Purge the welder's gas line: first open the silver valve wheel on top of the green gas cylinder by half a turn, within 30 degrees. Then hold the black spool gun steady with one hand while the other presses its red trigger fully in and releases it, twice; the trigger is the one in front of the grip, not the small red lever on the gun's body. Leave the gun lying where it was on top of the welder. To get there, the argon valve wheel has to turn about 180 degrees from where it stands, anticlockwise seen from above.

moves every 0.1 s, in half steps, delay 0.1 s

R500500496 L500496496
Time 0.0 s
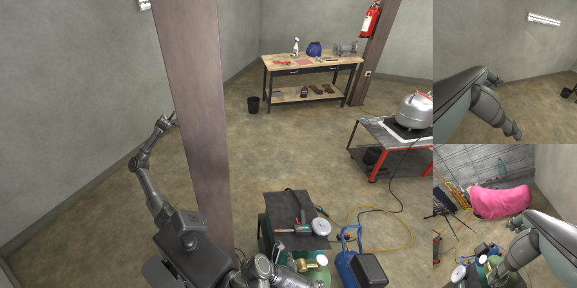C540 R562730332548568555566513426114t518487647i525624648m505625649r485625645l467623622e516713241 L400729592534574558574516435114t518513647i525376648m505376649r485375645l467377622e349753508

R500496496 L500494496
R500488496e500488500 L500486496e501490502
R500476496e503476501 L500474496e500478500
R500464496e504462500 L500460496e499462498
R500454496e500452500 L500450496e501454502
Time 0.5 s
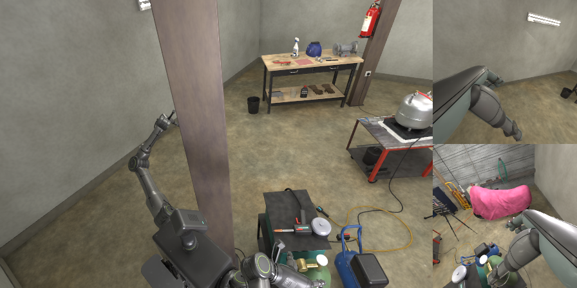C540 R561726332548568555566513426114t518487647i525624648m505625649r485625645l467623622e516710241 L400726592534574558574516435114t518513647i525376648m505376649r485375645l467377622e350750509

R500442496e494444502 L500438496e509452506
R501438497e491442504 L501434497e513452509
R501438497e492442503 L501436497e512452507
R501444497e498446501 L501442497e505450504
R500446496e500448500 L501444494e501450502
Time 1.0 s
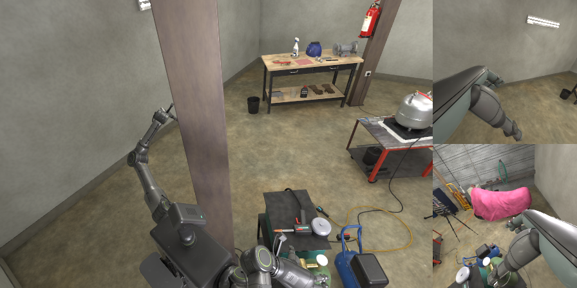C540 R561714332548568555566513426114t518487647i525624648m505625649r485625645l467623622e514697241 L400713592534574558574516435114t518513647i525376648m505376649r485375645l467377622e351739510

R501450494e503450501 L501446494e499448498
R501450494e503448501 L501446494e500448500
R500448496e501448502 L500444496e500448500
R500446496e498446501 L500444496e501448502
R500448496e500448500 L500446496e499448498
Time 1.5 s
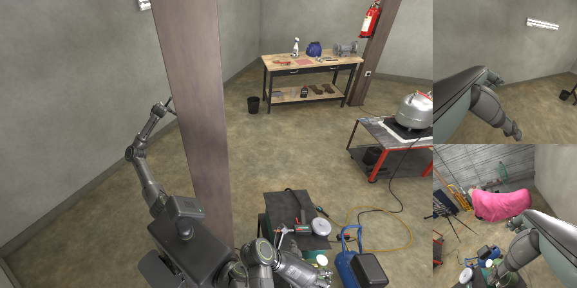C540 R561703332548568555566513426114t518487647i525624648m505625649r485625645l467623622e515688241 L400702592534574558574516435114t518513647i525376648m505376649r485375645l467377622e351730510

R500450496e503448501 L500448496e499450498
R500450496e503448501 L500448496e500450500
R500448496e500448500 L500444496e503450501
R500450496e501448502 L500446496e500450500
R501448497e500448500 L501444497e501450502
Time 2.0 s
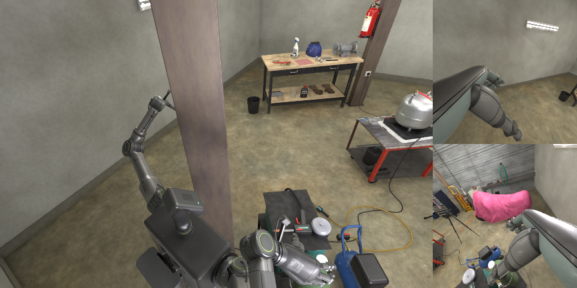C540 R561691332548568555566513426114t518487647i525624648m505625649r485625645l467623622e515675241 L400690592534574558574516435114t518513647i525376648m505376649r485375645l467377622e351716510

R501448497e503448501 L501446497e500450500
R500446496e503446501 L500444496e500448500
R501452494e506448498 L500450496e495446496
R501462494e513454499 L501458494e487446491
R501474494e511466498 L501470494e491462494
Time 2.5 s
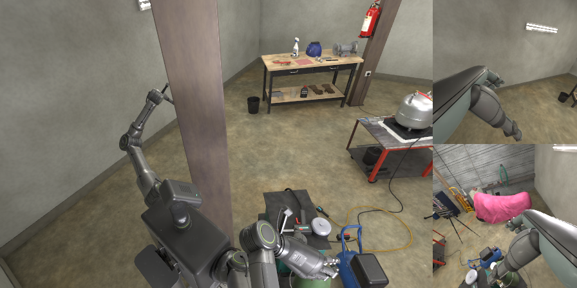C540 R561681332548568555566513426114t518487647i525624648m505625649r485625645l467623622e515666241 L400680592534574558574516435114t518513647i525376648m505376649r485375645l467377622e351707509

hold
hold
hold
R511500514506500506500t500502501i500498501m500498500r500498500l500499501 L505474485502504499500
R523504533510498512500t500505501i500495501m500495500r500495500l500497502 L512450471504510500500
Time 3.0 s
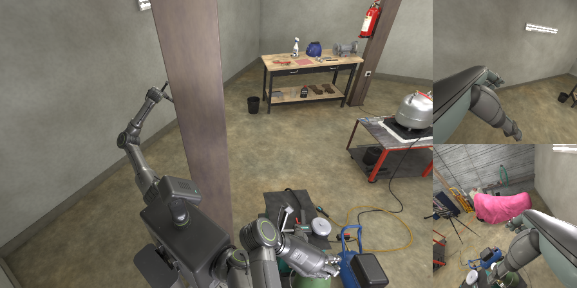C540 R562679332548568556566514426114t518488647i525624649m505624649r485625645l467623623e517661241 L400677592535574558574516435114t518513647i525376648m505376649r485375645l467377622e350702509

R544510557516496521500m500495500r500495500 L520418454509518499500
R559516576522496526500t500505500i500495500m500495500r500495500l500497501 L528398444511522498500
R569524589526496533500t500505501i500499500m500499500l500497501 L530388436513526499500
R571528595529494534500t500515502i500494501m500497500r500498500 L530388436513528499500
R570532593530494535500t500501500i500499500m500499500 L524392434514528500500
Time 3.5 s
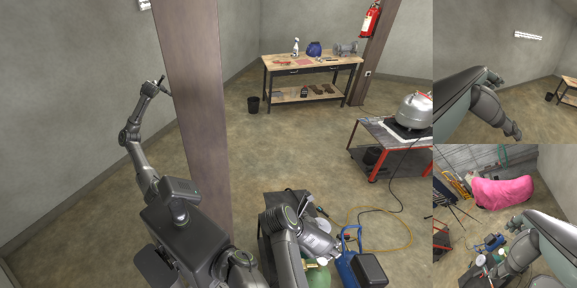C540 R573683350531567567563538432101t518498649i525617650m505618649r485618645l468614627e531653251 L406657581544569557563521425114t518513647i525376648m505375649r485375645l467377622e353696510

R565536589532494534500t500507501i500496501m500497500 L520394435516526499500
R564538585533494533500t500492499i500502499m500499500 L517398434518526498500
R562540581533494533500i500502499 L517402434519524500500
R563542576535496532500 L517406434519524500500
R560544571535498532500t500498499 L516410433519524500500
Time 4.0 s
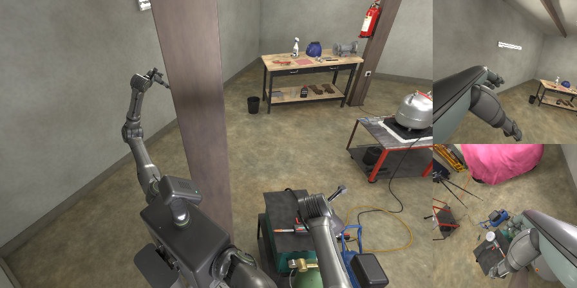C540 R586691371512556582551568447103t518495649i525616649m505616649r485618645l468613627e550655259 L411635567555562556548532418114t518513647i525376648m505375649r485375645l467377622e360689512

R560546566535498532500 L514412434519524500500
R557546563536498529500 L512412430521522499500
R556548557537498528500 L508414428521522499500
R553548552537500528500 L507416426521522499500
R553548545537500528500 L506420425521522499500
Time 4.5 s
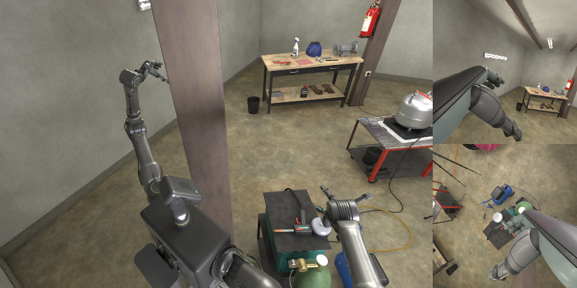C540 R596700385500536593535587466104t518495648i525617649m505616649r485618645l468613627e565665262 L414618555563555554535543416114t518513647i525376648m505375649r485375645l467377622e366683512

R550548541537502528500 L507422422522522498500
R549548535539502527500e559596500 L504424421522520498500
R546548530540504524500e560612497 L503424420522520498500
R545548526541506523500e551612494 L502426418521520499500
R545550518540508524500 L505428416521520499500
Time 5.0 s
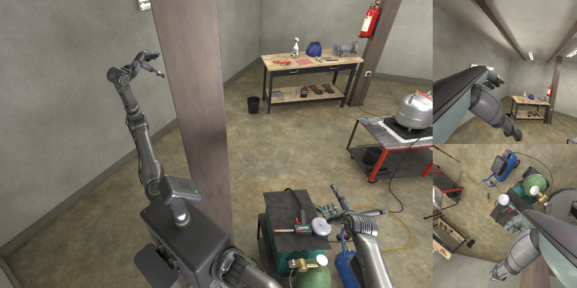C540 R608710396496505600513599496104t518495648i525617649m505616649r485618645l468613627e580688263 L417599536573546552521557420114t518513647i525376648m505375649r485375645l467377622e374671511

R544550512539508523500 L502432415521520499500
R539548508540510522500 L500436415521520499500
R537546505540510522500 L498438413521520499500
R533546500539512520500 L497440411521520499500
R531546497539514520500 L499442410522520500500
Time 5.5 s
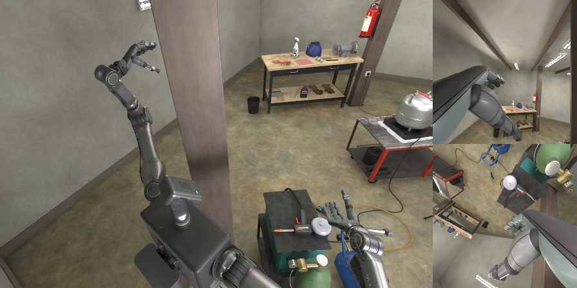C540 R618720399505475597496597525104t518495648i525617649m505616649r485618645l468613627e585711261 L418585517580538547509569428114t518513647i525376648m505375649r485375645l467377622e381660507

R530546495539516520500 L500444412522520500500
R528546492539516520500 L502446411522520500500
R524544489538516518500 L502448411522520500500
R522544486538518518500 L502452411520520501500
R518542484538520518500 L503454412521520503500
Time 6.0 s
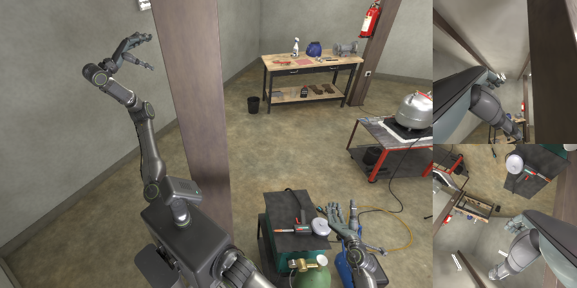C540 R626729397521450584487584553104t518495648i525617649m505616649r485618645l468613627e584738260 L420573498586532540498579439114t518513647i525376648m505375649r485375645l467377622e388649502

R514540481538522518500 L503456412521520503500
R511538481538522518500 L505458411521520503500
R510538479538522518500 L507460412519520504500
R508538478536522519500 L510462412520520506500
R506536477534522519500 L513466413520520506500
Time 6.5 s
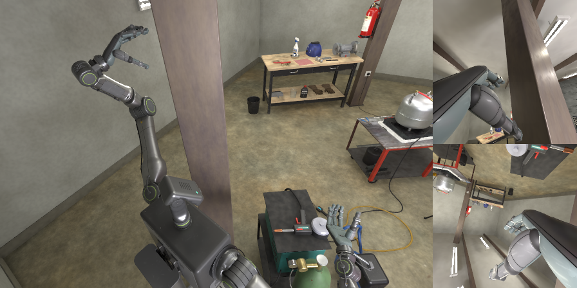C540 R630737393542433561487563577104t518495648i525617649m505616649r485618645l468613627e576764263 L423564479590531531487587453114t518513647i525376648m505375649r485375645l467377622e394639494

R505536478534524519500 L513468413522518508500
R502534477534526519500 L514470415519518507500
R499534477535526520500 L517470415520518509500
R498534478533526522500 L519472416520518509500
R495532477533524522500 L522474417520516509500
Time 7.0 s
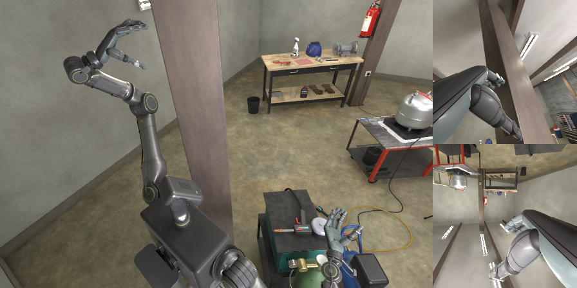C540 R632745387562429534495539592104t518495648i525617649m505616649r485618645l468613627e565787270 L428558460591533524475592470114t518513647i525376648m505375649r485375645l467377622e401629484

R493530478533524522500 L526478419518516510500
R493530478533526522500 L529480419519516511500
R491530479531526523500 L533482422519516511500
R490530480531526523500 L535484425519516511500
R487528480530524524500 L539486427518514512500
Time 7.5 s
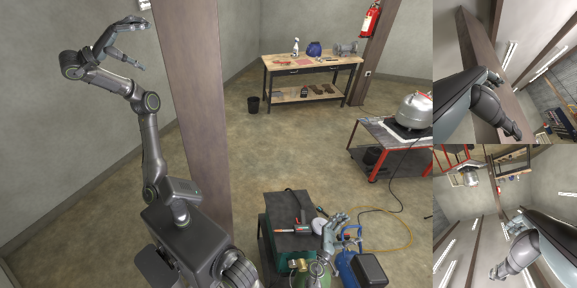C540 R632752381578437504509517598104t518495648i525617649m505616649r485618645l468613627e552806282 L435554442591538518464592487114t518513647i525376648m505375649r485375645l467377622e408621474

R485526481531524525500 L542488428518514512500
R485528484531524525500 L545490430518512512500
R483528485531526525500 L549494432516512514500
R481530486529526526500 L553496435516512514500
R482528488528524529500 L557500437516512514500
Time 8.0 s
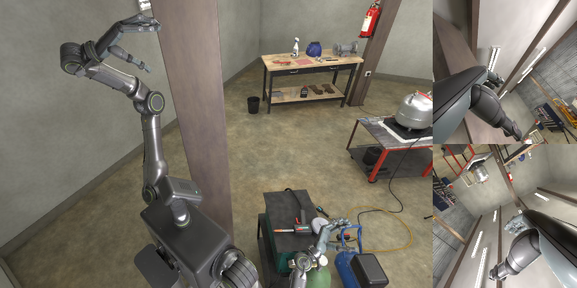C540 R630759376586454479524500597104t518495648i525617649m505616649r485618645l468613627e542816294 L445552429588545515454589501114t518513647i525376648m505375649r485375645l467377622e415617465

R481528489528524529500 L560502442517510515500
R479530490528522529500 L564504444517510515500
R477532491528524529500 L566506448514508515500
R477532494528522529500 L570510450514508515500
R476532496527524530500 L573514455514508515500
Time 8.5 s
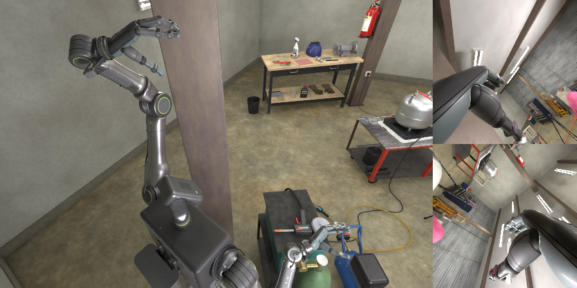C540 R626768373587483454544486589104t518495648i525617649m505616649r485618645l468613627e531825315 L461554416582555515443581516114t518513647i525376648m505375649r485375645l467377622e427614454

R475534497525522531500 L575516458514508515500
R473532499526522533500 L579520463514506515500
R471534500526524533500 L579522468514506515500
R469532501525524531500 L581526471511506514500
R469534501523524533500 L582528473511506514500
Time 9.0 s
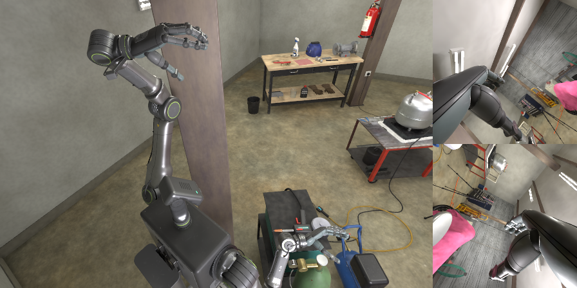C540 R621776371580511441560484578104t518495648i525617649m505616649r485618645l468613627e527826329 L478558409577562517436572526114t518513647i525376648m505375649r485375645l467377622e436614448

R469532503523524533500 L583532477512506511500
R469530503522526534500 L583534482512506511500
R466528503521528532500 L584536486512506511500
R465526501521530532500 L583538489510506512500
R465524501520532530500 L582540490509506511500
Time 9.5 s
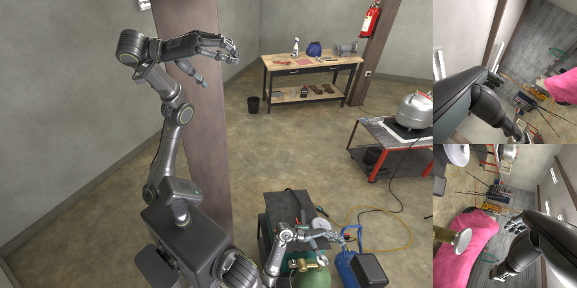C540 R613786371559542431579490561104t518495648i525617649m505616649r485618645l468613627e529824346 L499567405570568519430562536114t518513647i525376648m505375649r485375645l467377622e451618444

R466520498517532530500 L577540493510506508500
R470514498514528525500 L563536495509506506500
R475508497510524520500 L548528497
L525516498504502502500
R489498498503508505500
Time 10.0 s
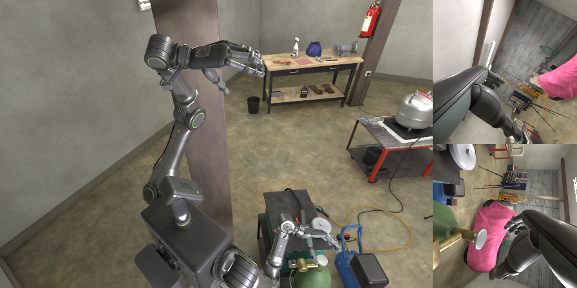C540 R607791371536557426590500544104t518495648i525617649m505616649r485618645l468613627e535821353 L513575405567571521428556541114t518513647i525376648m505375649r485375645l467377622e461624444

hold
hold
hold
R498498501
hold
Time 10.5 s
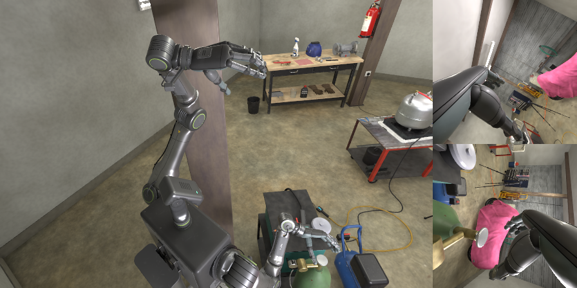C540 R606790370535558426590500543104t518495648i525617649m505616649r485618645l468613627e536820353 L513575404568571521428556542114t518513647i525376648m505375649r485375645l467377622e461624443

hold
R496496500 L493498500
hold
hold
hold
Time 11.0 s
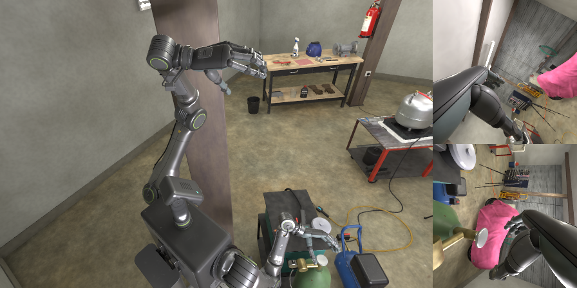C540 R606790371535558426590500543104t518495648i525617649m505616649r485618645l468613627e536820354 L513575405567571521428556542114t518513647i525376648m505375649r485375645l467377622e461624443

hold
hold
R499514503500506500500t500504500i500496500m500496500r500497500l500495502
R500532507498512501500t500506500i500494500m500495500r500495500l500494502
R500548507498516501500i500494500m500495500r500495500l500494502
R500552507499514498500t500505500i500494500m500495500r500495500l499496500
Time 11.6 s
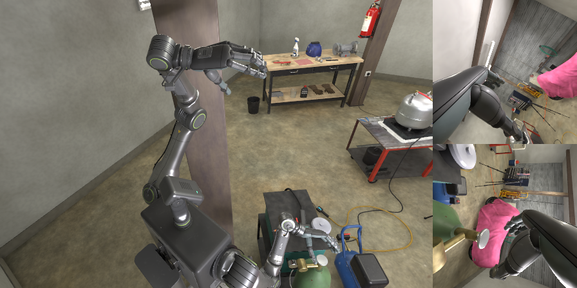C540 R607794371532558425592501539094t518499648i525612649m505612649r485614645l468605630e534821354 L513575405567571521428556542114t518513647i525376648m505375649r485375645l467377622e461624444

R499552506499510498500t500505500i500494500m500495500r500495500l499499499
R498550504t500505500i500494500m500495500r500495500l499501499
R497540502t500505500i500494500m500495500r500495500l499503498
R497530499t500505500i500494500m500495500r500495500l499504498
R497516499t500505500i500494500m500495500r500495500l499504498
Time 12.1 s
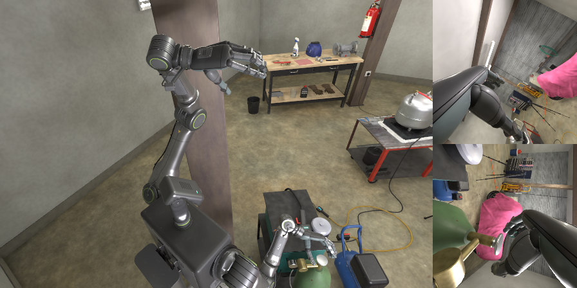C540 R607804372527557422594501533079t518507648i525602649m505604649r485606645l469598632e528823352 L513575405567571521428556542114t518513647i525376648m505375649r485375645l467377622e461624443

Rt500505500i500495500m500495500r500495500l499509498
Rt500505500i500495500m500495500r500495500
Rt500505500i500495500m500495500r500495500
Rt500505500i500495500m500495500r500495500
Rt500504500i500495500m500495500r500495500
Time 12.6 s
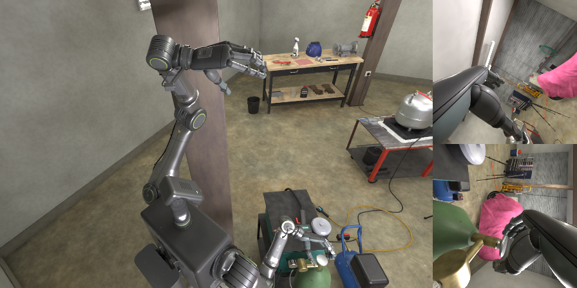C540 R607806372527557422594500534063t518514648i525594649m505597649r485598645l468605630e527823352 L513575405567571521428556542114t518513647i525376648m505375649r485375645l467377622e461624444

Rt500504500i500495500m500495500r500495500
Rt500504500i500495500m500495500r500495500
Rt500504500i500495500m500495500r500495500
Rt500504500i500501500m500495500r500495500
Rt500504500i500501500m500495500r500495500
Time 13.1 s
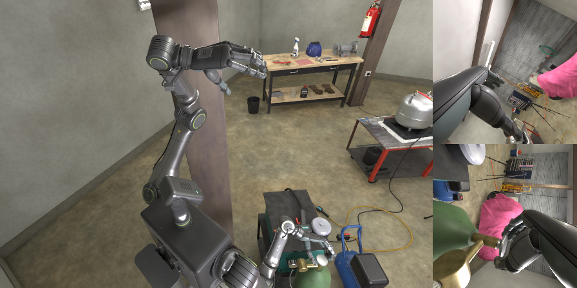C540 R607806372527557423594500534051t518520648i525588649m505589649r485591645l468605630e527823352 L513575405567571521428556542114t518513647i525376648m505375649r485375645l467377622e461624444

Rt500499500m500495500r500495500
Rt500506499i500496499m500499499r500495500
Rt501519496i500489498m500496498l499501500
Rt502532492i499483496m500493497
Rt503533491i499483496m500491497
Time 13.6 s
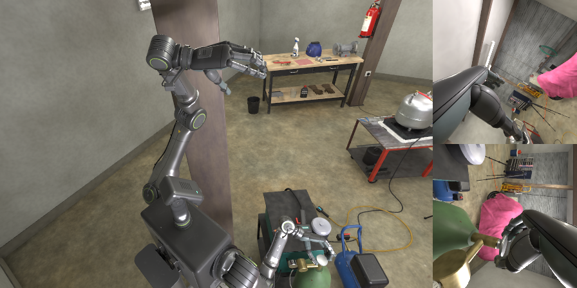C540 R607806372527557423594501534046t518522648i525587649m505586649r486583645l468606630e527823351 L513575405567571521428556542114t518513647i525376648m505375649r485375645l467377622e461624443

Rt503533491i499484497m501489497r500499500l500499500
R497494502502498499500t501531491i499485497m501487497r500497500
R495492503502490499500t499530491
R494492502500480500500t498530491i499487497m501486497r500497500l500499500
R491492501500468500500
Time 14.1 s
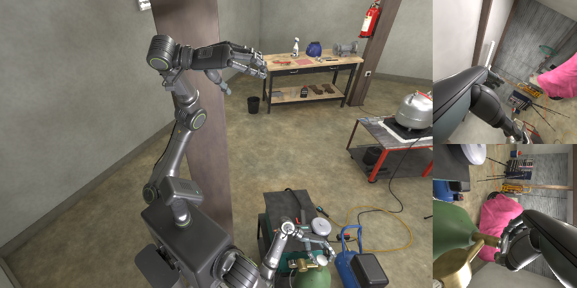C540 R607807372530557424593500537038t522528647i526581648m504586649r486580645l467605630e525824350 L513575405567571521428556542114t518513647i525376648m505375649r485375645l467377622e461624444

R491492501500460500500t496530491l500498500
R490492499502454499500
R492492498502452499500
R492492498502452499500
R492492498500452500500t494530491l500499500
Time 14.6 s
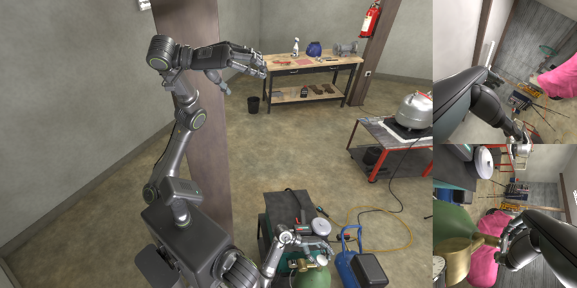C540 R607807371551557436578500563037t523528647i527580648m503586649r486579645l467603630e519827337 L513575404567571521428556542114t518513647i525376648m505375649r485375645l467377622e461624444

R492492498501452502500
R492492498501452502500
R492492498503450501500
R493492497502450499500t493530491l500499500
R493492497500450500500
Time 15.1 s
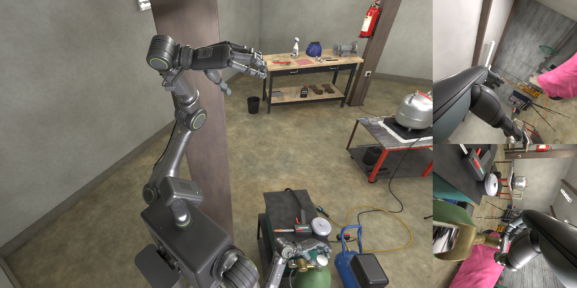C540 R607807371571557458551501586037t522528648i526580648m503586649r486579645l467602630e524826314 L513575404567571521428556542114t518513647i525376648m505375649r485375645l467377622e461624444

R493492497501452502500
R495492496501452502500t492530490m503485495l500499500
R495492496501452502500
R495492496501450502500
R494492494501450502500
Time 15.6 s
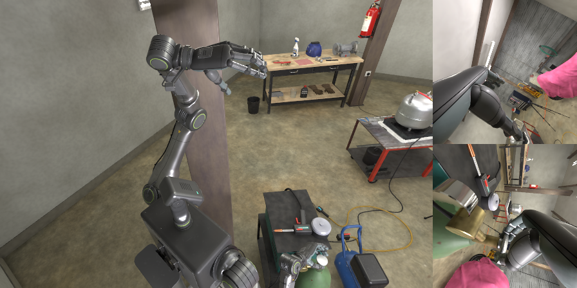C540 R607807371581557485518500598037t522528648i527579648m504586649r486579645l467600630e536815284 L513575404567571521428556542114t518513647i525376648m505375649r485375645l467377622e461624444

R494492494501450502500t491530490i498490497l500499500
R495492496501450502500
R495492496498450501500
R497492495498452501500
R497492495498452501500t490531490l500499500
